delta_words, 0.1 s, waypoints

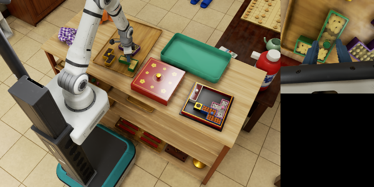R -103 1261 1119, 1 100 0, -12 0 99, 36. Base. Camera 1314, -2 83 56, 100 2 0

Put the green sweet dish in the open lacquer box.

R left 1 down 4 near 1 ccw 1 close 36 B500500500
